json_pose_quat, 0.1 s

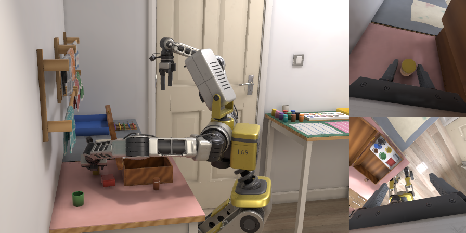R 357 -189 377, 0 0 -100, 0 -100 0, 110. L 595 139 36, 31 -70 -64, -91 -41 0, 49. Base. Camera -196 1631 716, 26 -93 -25, -96 -27 2
{"right": {"position": [0.357, -0.189, 0.377], "rotation": [0.000, 1.000, 0.000, 0.000], "gripper": 0.110}, "left": {"position": [0.595, 0.139, 0.036], "rotation": [0.231, 0.761, -0.493, 0.353], "gripper": 0.049}, "base": [0.000, 0.000, 0.000]}

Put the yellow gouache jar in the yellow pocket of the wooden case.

{"left": {"position": [0.595, 0.140, 0.036], "gripper": 0.045}}
